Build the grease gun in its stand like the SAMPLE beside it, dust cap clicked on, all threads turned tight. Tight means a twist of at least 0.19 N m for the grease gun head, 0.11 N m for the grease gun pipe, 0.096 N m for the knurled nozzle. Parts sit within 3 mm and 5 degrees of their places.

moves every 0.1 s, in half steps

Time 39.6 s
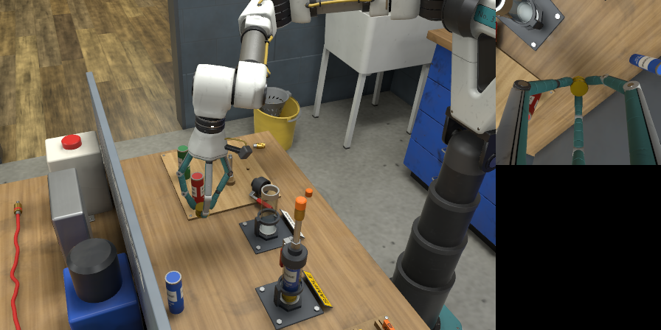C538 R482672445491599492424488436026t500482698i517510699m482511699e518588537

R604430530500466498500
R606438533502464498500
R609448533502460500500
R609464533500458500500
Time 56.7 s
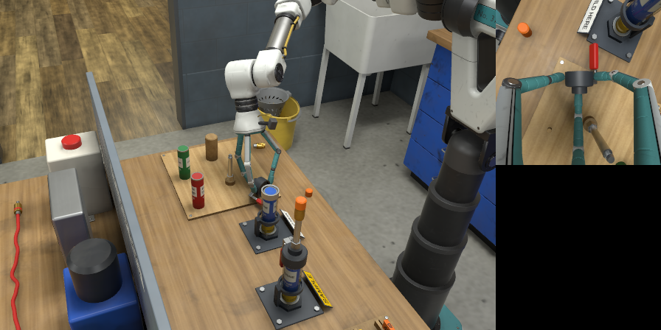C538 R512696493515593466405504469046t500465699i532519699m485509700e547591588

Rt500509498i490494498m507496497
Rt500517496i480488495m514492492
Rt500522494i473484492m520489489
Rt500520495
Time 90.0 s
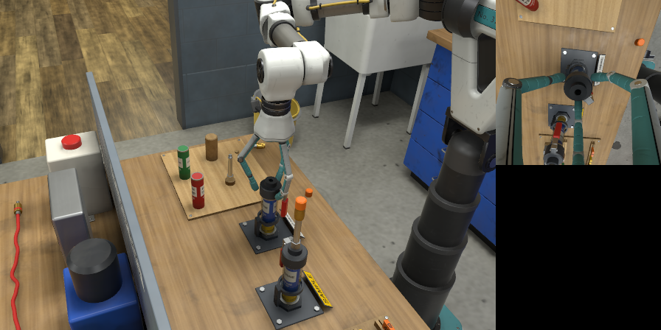C538 R518667455500600501600500498051t500468699i527515700m473516700e522595546

Rt500504500i496498500m504498500
Rt500504500m501500500
Ri494497498m506497498
Rt500511497i483490495m518490495
Rt500520494i473484490m529483490
R502498498500508500500t500521494i472484490
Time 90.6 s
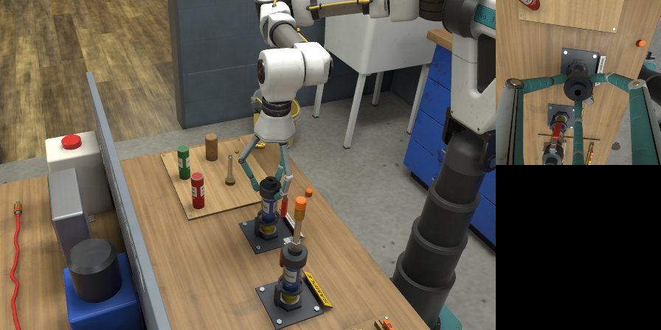C538 R518668455500600500600500499044t500472699i525514699m475514699e522595546

R502496498500546500500t500518495i473485491m527485491
R502496498500590500500t500517495i475486491m525486491
R502498498500624500500t500516496i475487492m524486492
R502498498500638500500t500515496i476488492m523486492
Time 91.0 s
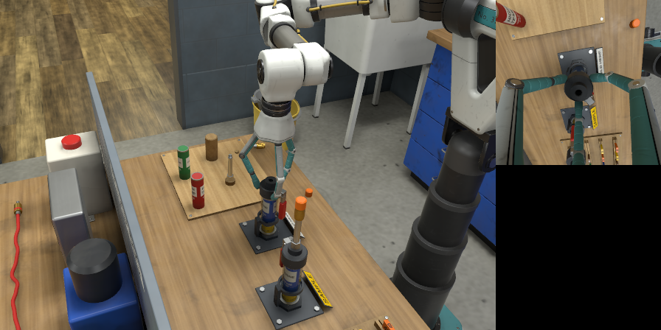C538 R517668455500600500592500461044t500472698i525514699m476515699e523597546

R504498501500642500500m522486492
R502498498500644500500
R502498498500646500500e505514503
R502498498500646500500
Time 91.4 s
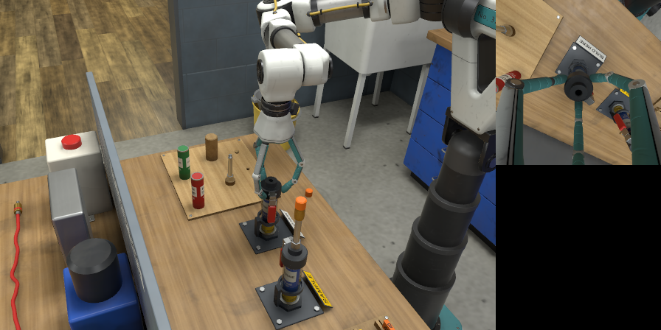C538 R517668455500600500536500407044t500472698i525514699m476514699e524601546

R502498498500646500500
R502498500500646500500
R502498500500646500500
R504498501500646500500
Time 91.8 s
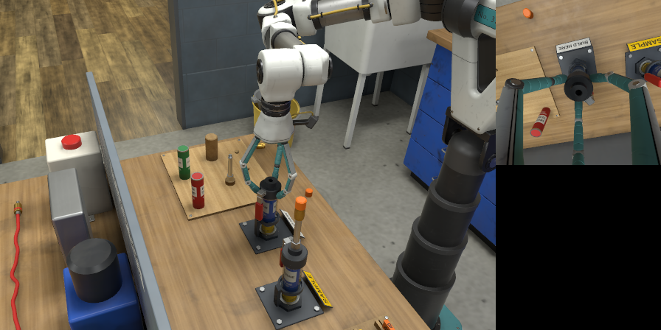C538 R517668455500600500456500410044t500472698i525514699m476514699e525604546

R504498499500646500500
R504498499500646500500e507518504
R502498498500644500500
R502498498500642500500
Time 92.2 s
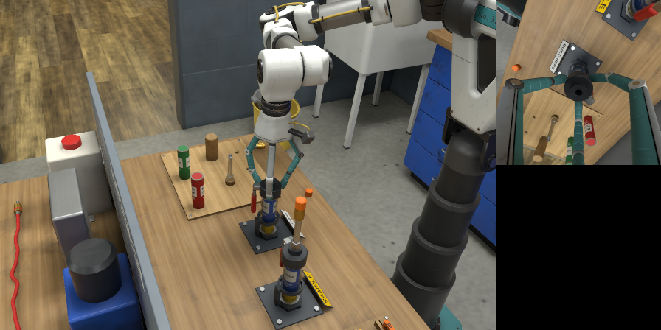C538 R518668455500600500404500471044t500472698i525514699m476514699e526608546

R502498498500634500500
R502498498500624500500
R502498498500606500500t500516496i475488492m523486492
R502496498500588500500
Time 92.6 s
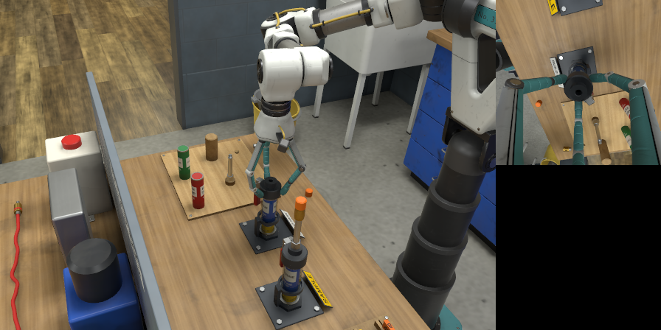C538 R518668455500600499409501541044t500472698i525514699m476514699e527612545

R502498500500572500500
R502496498500560500500
R502496498500548500500i474490492m521485493
R502496498500538500500
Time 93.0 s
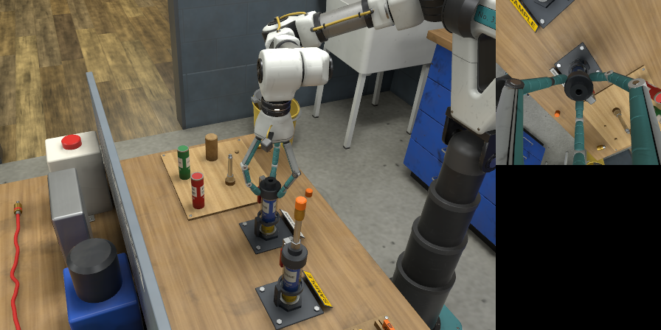C538 R518668455500600499430501571044t500472698i526512699m477516699e528614545

R502496498502530502500t500515496i473492492m519483493
R502496498500524502500e501498504
R502498498500520500500i473494492m518481493
R502498498500516500500
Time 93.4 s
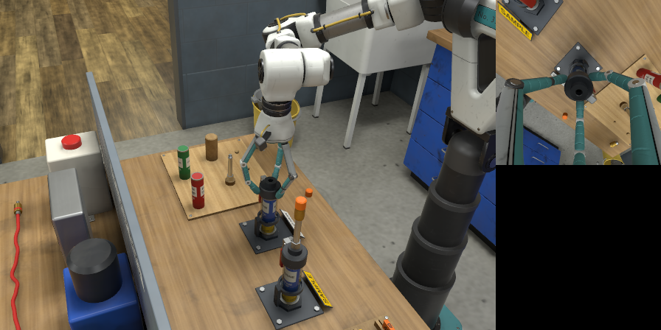C538 R518668455500600499441500580044t500472698i526511699m478517699e528614544

Ri472495492m517480493
hold
Ri471496492m517479493
hold
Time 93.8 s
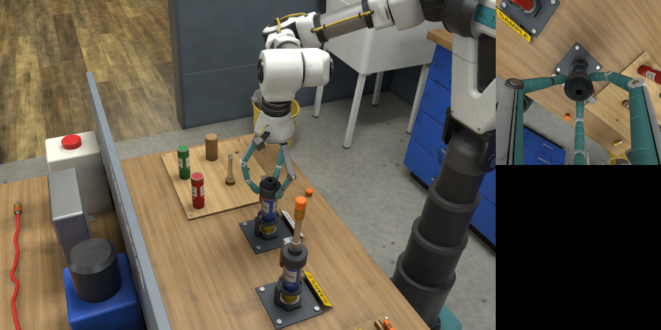C538 R517668455500600500444500583044t500472698i526512699m477516699e528614544

hold
Rt500508498i486498497m509489497
R504496501t500499500i500499500m501500500
Ri501500500m500501500
Rt500499500i501501500m499501500
R502496498500502500500t500499500i501502500m498500500
Rt500498500i502502500m498501500
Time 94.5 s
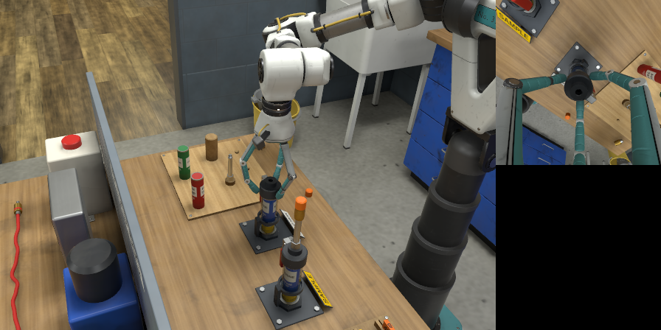C538 R518668455500600500444500583049t500469699i529513700m475518699e528614544

Rt500495500i503504500m495501500
R502498498t500495501
Rt500497501i501503500m496500500
hold
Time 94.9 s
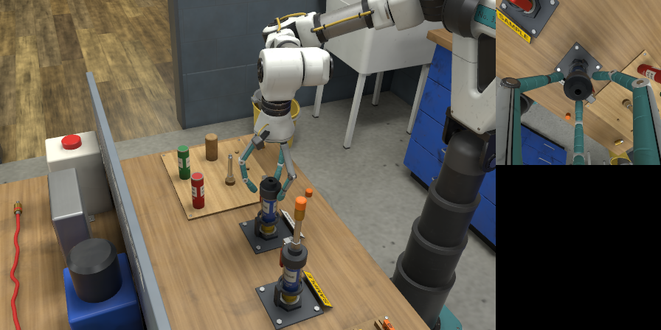C538 R517668455500600500445500583058t500464700i531517700m470519699e528614544

Rm499499500
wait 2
R504486499
R502470500500498500500t500503500i497499500m502499500e491474506
R499442506500490500500t500508500i492496500m507496500e483450515
R492422517500474500500t500512500i489494500m510494500e476420528
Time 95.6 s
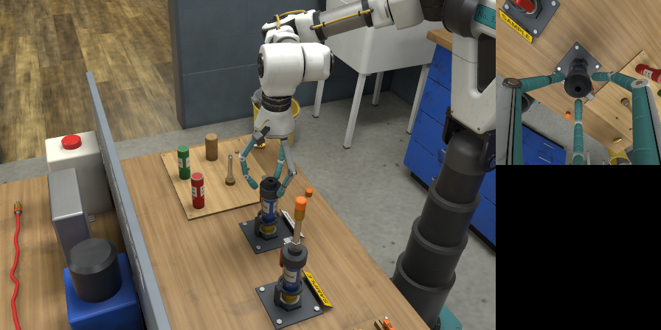C538 R517664456500600500443500582052t500468700i528516700m472517699e527611545

R481416541500446500500t500507500i495497500m505497500e480394555
R467424567500416500500t500509498i489493497m511493497e494394576
R456448591500392500500t500502500i498499500m502499500e515418595
R449476606500380500500t500505499i493496499m506496499
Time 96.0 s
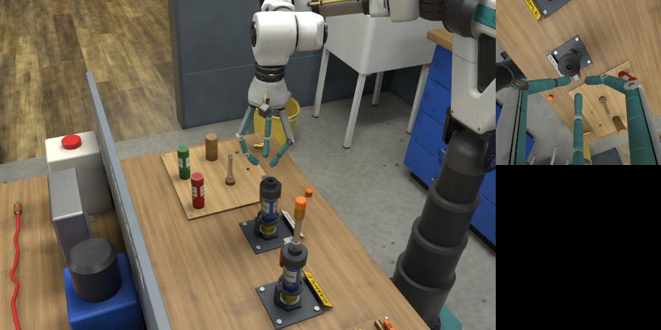C538 R512652465500600499416500554027t500479698i517509698m483510698e525595554

R445510613500374500500t500516496i482490494m518490494
R441534614502374500500t500502500i497498500m503498500
R443556613502376500500t500494502i508505503m493504503
R444570609502378500500
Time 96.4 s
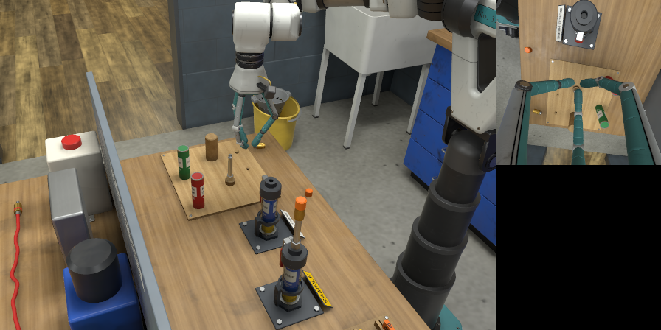C538 R503656483500600499401500487018t500482699i512507698m487507698e532592570

R450578602502380500500
R454578590500386502500i502501500
R465564570500406502500
R475546550500432502500
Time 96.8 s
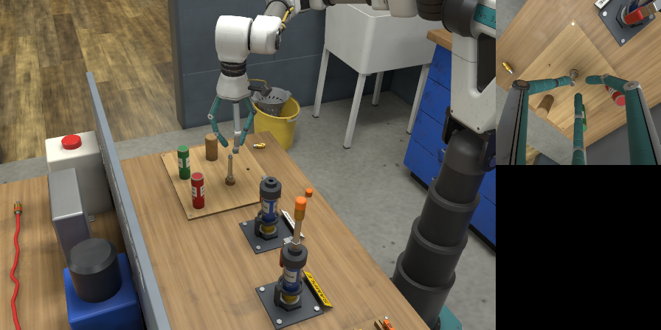C538 R495669499501600499428500431029t500479699i518511700m482510700e539593579

R488524526502460502500
hold
hold
R502498498500498500500
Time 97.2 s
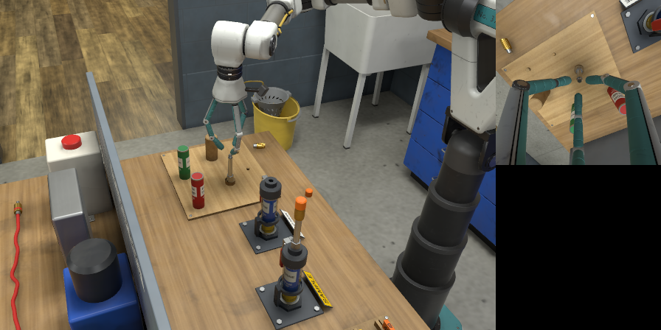C538 R493672503500600500441500419029t500479699i519511700m482510700e541593581

hold
hold
hold
R505506497
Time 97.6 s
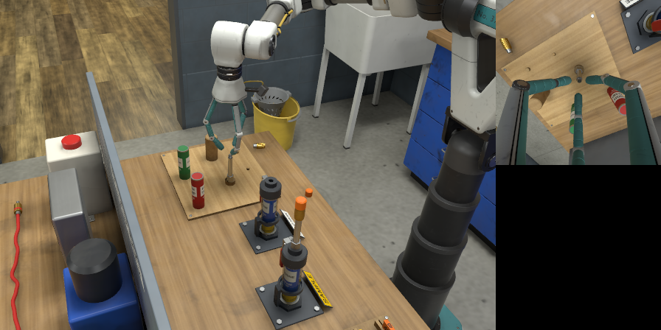C538 R493672503500600500441500419029t500479699i519511700m482510700e541593581

R505518497
R507542495
R505560497
R505576497
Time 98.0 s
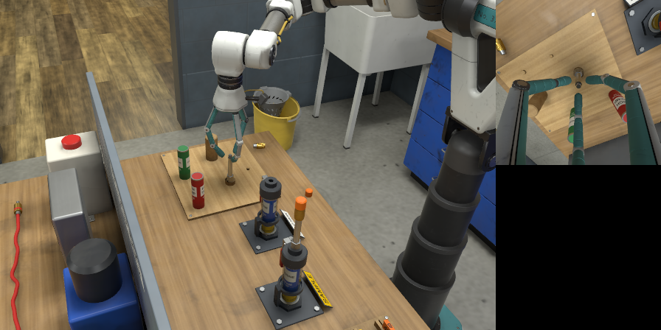C538 R493679502501600500441500419029t500479699i519511700m482510700e541595580

R502582498
R502580498500500502500
R502572498
R504554499
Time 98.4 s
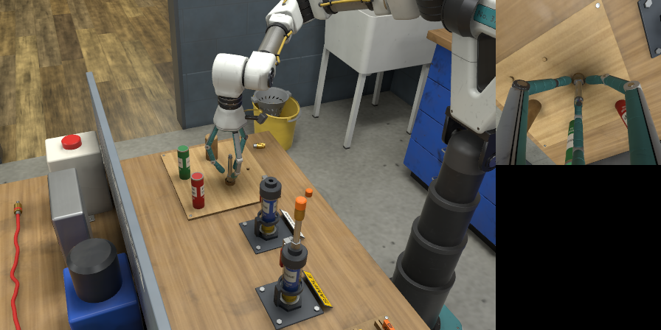C538 R493691502501600500441500419029t500479699i519511700m482510700e541601578

R502534498
hold
R502504498
hold
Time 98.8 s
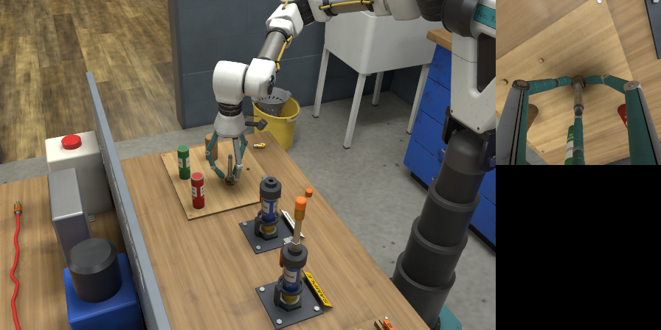C538 R493696502500600500441500419029t500479699i519511700m482510700e541602578

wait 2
Rt500505500i496497500m505497500
Rt500510500
Rt500505500i495498500m505497500
Rt500504500i495498500m505497500
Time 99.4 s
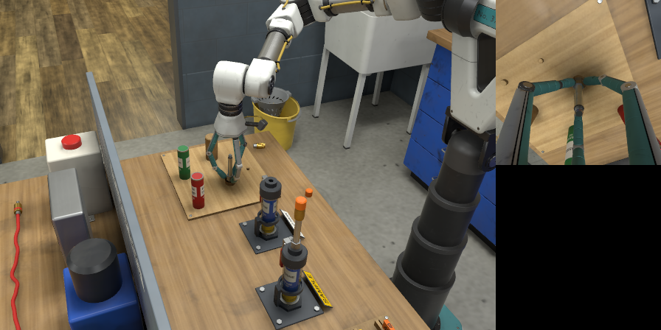C538 R493696502500600500441500419017t500487699i515508700m486508700e541602578

Ri495498500
Rt500506498i493496497m508496497
Rt500511496i487492494m514492494
Rt500512496i487492494
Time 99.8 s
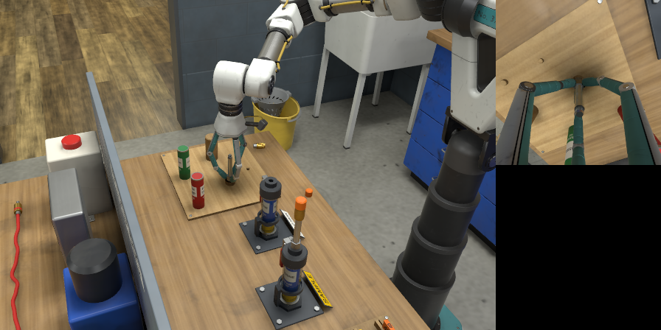C538 R493696502500600500441500419012t500488699i512507699m489506700e541602578

R502494498
R502488498t500511496i486492494m515491493
R505474497500494500500
R506458491500486500500
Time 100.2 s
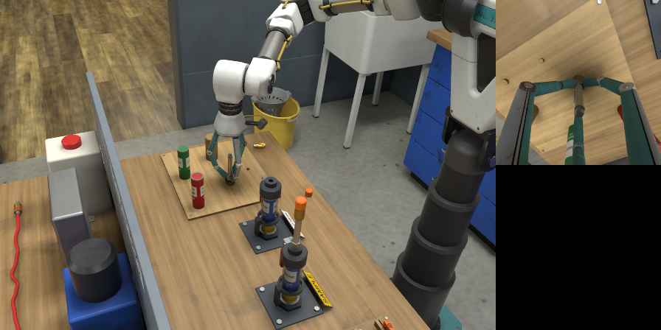C538 R493695502500600500442500419012t500489699i511507699m489506699e541602578

R513442478500464500500t500512496i484491494m516490493
R520430461500436500500t500513495i483490493m517490492
R530420445500410500500i482490492m518489492
R536412434500392500500t500515494i480489491m520488491e474474478
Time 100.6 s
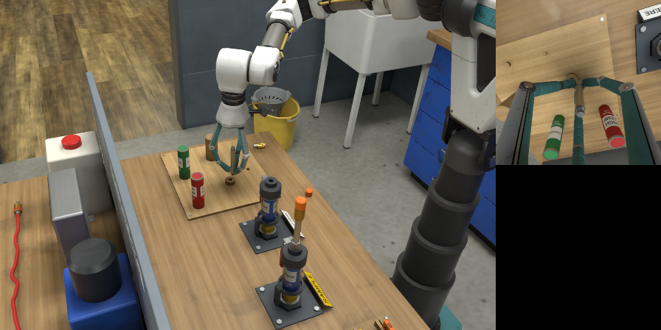C538 R496685497500600499468499405011t500489698i511507699m489506699e540599577

R542406425502382500500t500517494i478487490m522487490e467470471
R545404422502380500500m523486489
R546404418500380500500
R546406418500380500500
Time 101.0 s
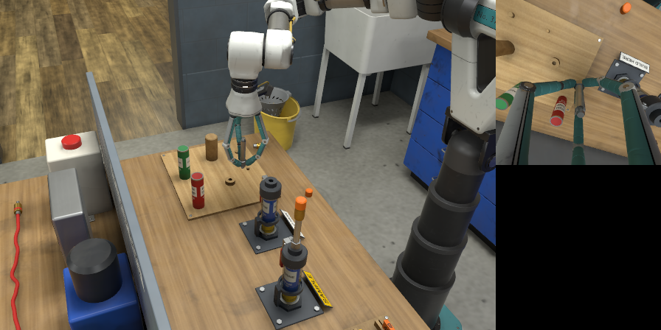C538 R502670485500600500534500406011t500489698i511507699m489506699e534595571

R547410416500378500500
R547416414500376500500
R547430414500374500500
R547446416500374500500e465478433
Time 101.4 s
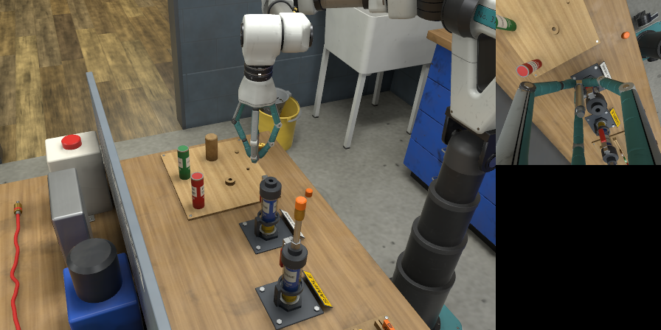C538 R509656471500600500586500449011t500489698i511507699m489506699e527592560

R546466420500376500500
R542484427500380500500
R536498438500396500500
R528508455500420500500
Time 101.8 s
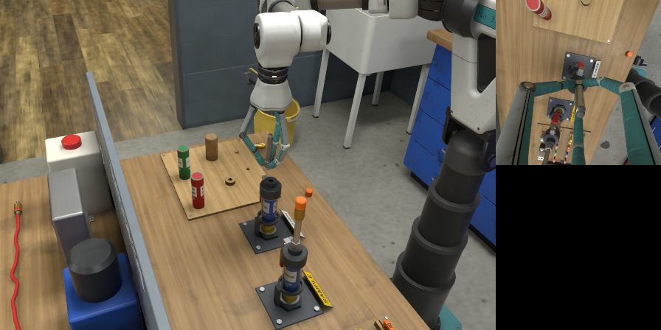C538 R516652459500600500599500515011t500489698i511507699m489506699e522590549

R518508473500448500500
R511504486500472500500
R505500495
hold
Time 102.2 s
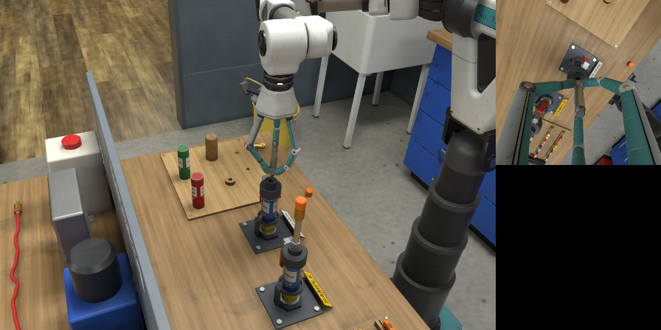C538 R518654455500600500593500538011t500489698i511507699m489506699e521591546

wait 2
R502500498
R500504498
R500510498500500498500
R498514498
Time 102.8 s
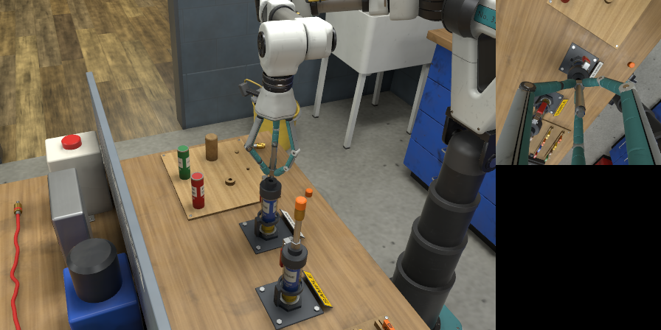C538 R518655455501600500593499538011t500489698i511507699m489506699e521591546

R500518498502500498500
R500518498
R502514498
R502510498
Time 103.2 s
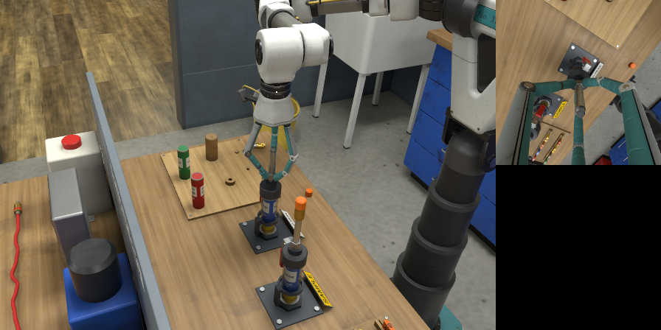C538 R517658455501600501593498538011t500489698i511507699m489506699e521593545

hold
hold
hold
R502500500500546500500
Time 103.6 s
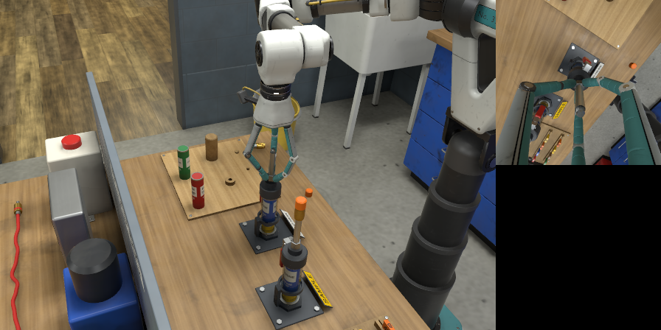C538 R517658455501600501593498538011t500489698i511507699m489506699e521593545

R502500500500592500500
R502500502500630500500e506510511
R502500502500642500500t500516494i477488490
R502500502500644500500
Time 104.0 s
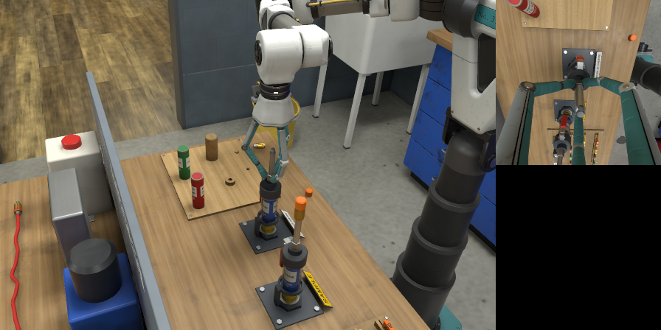C538 R517658455502600500598498480011t500489698i511507699m490507699e522594546

R504500501500646500500
R504500501500646500500
R504500501500648500500e506512509
R504500501500646500500
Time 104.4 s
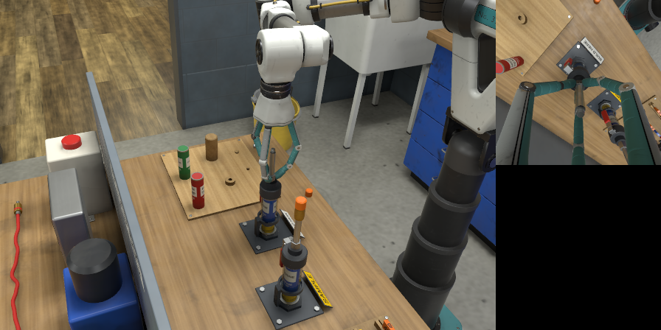C538 R517658456501600499553498415011t500489698i511507699m490507699e523597547

R504500501500646500500t500517494i476487489
R504502501500646500500
R504502499500646500500
R504500499500646500500
